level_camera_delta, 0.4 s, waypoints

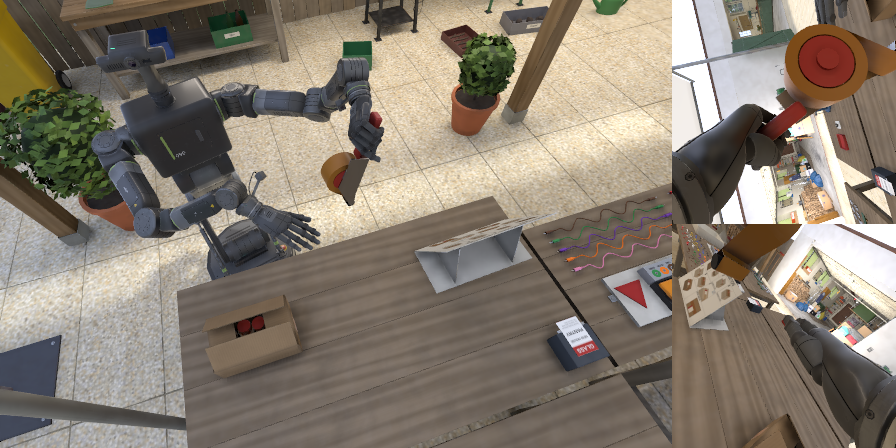R -173 907 533, 33 93 -16, 83 -37 -41, 30, tips 55 104 74, 27 143 97, 4 153 102, -17 140 103, -40 124 84. L 83 660 638, 69 49 -53, 58 6 81, 0, tips 21 -66 105, 22 -69 127, 5 -29 84, -9 -26 75, -19 -27 81. Base. Camera 1281, -4 84 54, 100 5 0

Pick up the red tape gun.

R500500500500500500501t500500500i500500500m500499501r499505494l500500500 L512464494505514487500t501483482i499513498m501503493r500501498l503500499 B500500500
